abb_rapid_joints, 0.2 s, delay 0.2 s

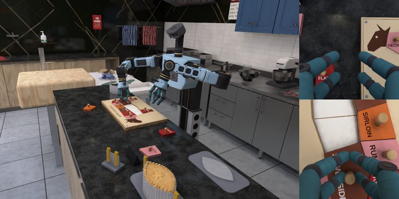R joints 78 52 -85 109 -88 68 -114, 459 -105 50, 5 39 -92, 98 -19 -3, 0, tips 19 -6 131, 19 7 130, -19 14 131, -19 -12 131. L joints 106 86 -90 128 -96 83 -48, 450 328 182, 43 0 -90, 0 -100 0, 27, tips 19 21 132, 19 -22 132, -19 -22 131, -19 22 131. Torso joints 785. Base. Camera 1043 1321 612, -46 -82 -34, -88 48 3
T_ROB_R: MoveAbsJ [78.2,51.6,-85.0,109.4,-87.9,67.5,-113.6], vmax, fine, tool0;
T_ROB_R: g_MoveTo 0.0;
T_ROB_R: Set_thumb [18.6,-6.4,130.5];
T_ROB_R: Set_index [18.6,6.7,130.3];
T_ROB_R: Set_middle [-18.6,14.2,130.6];
T_ROB_R: Set_ring [-18.6,-12.3,131.0];
T_ROB_L: MoveAbsJ [105.9,86.3,-90.2,127.6,-96.3,82.7,-48.4], vmax, fine, tool0;
T_ROB_L: g_MoveTo 27.4;
T_ROB_L: Set_thumb [18.6,21.4,131.6];
T_ROB_L: Set_index [18.6,-22.2,131.6];
T_ROB_L: Set_middle [-18.6,-21.7,131.3];
T_ROB_L: Set_ring [-18.6,21.9,131.1];
Set_torso [784.9];
Set_base [0.0,0.0,0.0];

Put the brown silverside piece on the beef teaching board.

T_ROB_R: MoveAbsJ [78.0,51.6,-85.2,109.4,-88.1,67.3,-113.6], vmax, fine, tool0;
T_ROB_R: g_MoveTo 0.3;
T_ROB_R: Set_thumb [18.6,-7.0,130.2];
T_ROB_R: Set_index [18.6,5.5,129.5];
T_ROB_R: Set_middle [-18.6,10.1,129.3];
T_ROB_R: Set_ring [-18.6,-8.8,129.5];
T_ROB_L: g_MoveTo 27.3;
T_ROB_L: Set_thumb [18.6,21.5,131.6];
T_ROB_L: Set_index [18.6,-22.3,131.5];
T_ROB_L: Set_middle [-18.6,-22.3,131.3];
T_ROB_L: Set_ring [-18.6,22.0,131.0];
Set_base [0.1,-0.2,0.0];
